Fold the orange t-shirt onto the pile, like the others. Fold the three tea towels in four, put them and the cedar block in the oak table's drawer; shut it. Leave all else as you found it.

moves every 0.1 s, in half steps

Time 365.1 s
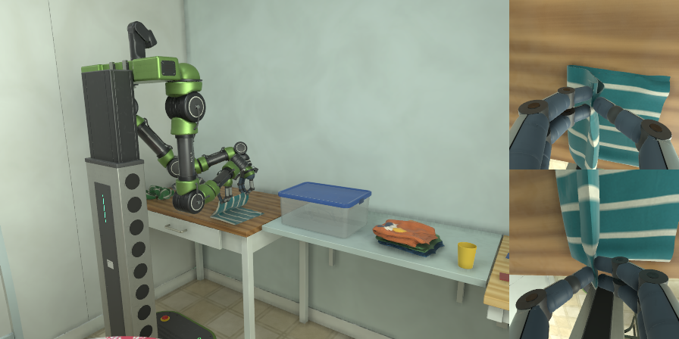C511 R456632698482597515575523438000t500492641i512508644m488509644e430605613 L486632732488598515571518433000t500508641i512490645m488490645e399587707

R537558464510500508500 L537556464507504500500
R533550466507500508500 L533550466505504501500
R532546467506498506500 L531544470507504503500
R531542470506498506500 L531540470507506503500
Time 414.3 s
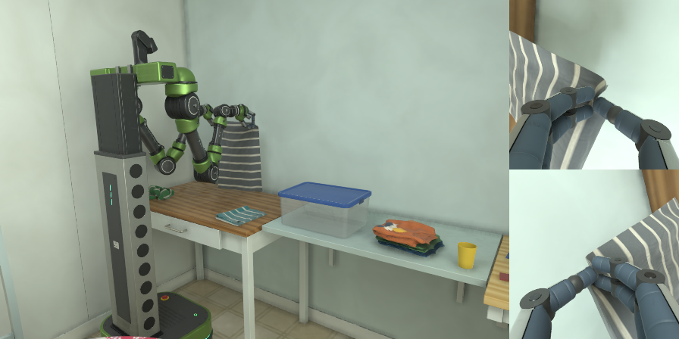C511 R496541782553559561442578475000t500495641i512506644m488507645e437595704 L444540829553559561522421557000t500507641i512492644m488492644e371594760

R499486498
R499494498502500499500
R499498498502500499500
L498500497
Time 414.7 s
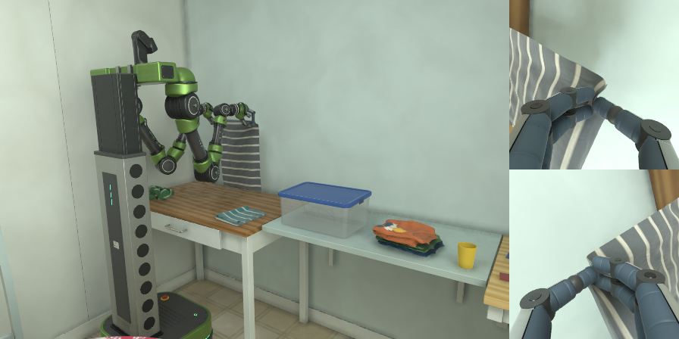C511 R497539783554558562443579476000t500495641i512506644m488507645e437595704 L444539829554558561522420556000t500507641i512492644m488492644e372594760

hold
hold
hold
hold
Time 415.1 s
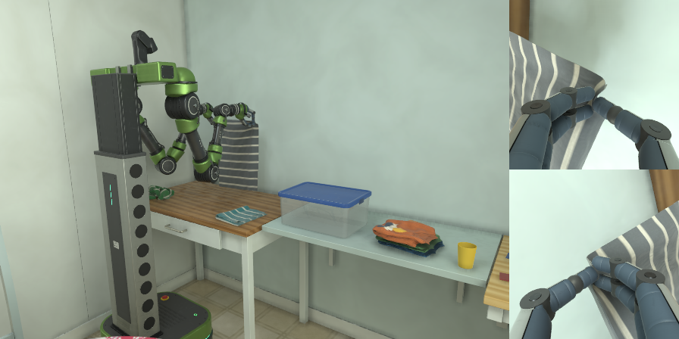C511 R497539783554557562443579476000t500495641i512506644m488507645e437595704 L444539828554558561522420556000t500507641i512492644m488492644e372594760

R498500497
hold
hold
hold
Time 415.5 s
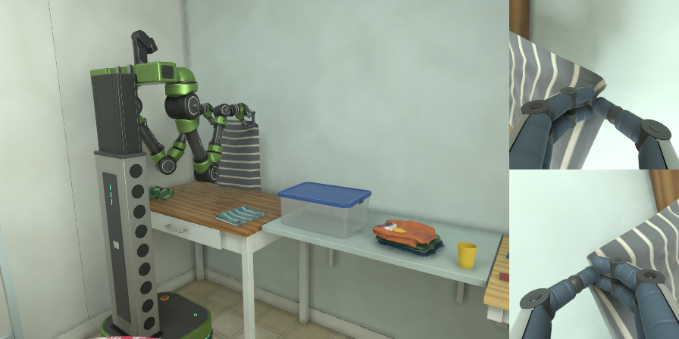C511 R497539782554557562443579476000t500495641i512506644m488507645e437595704 L444539828554558561522420556000t500507641i512492644m488492644e372594760

hold
hold
hold
hold
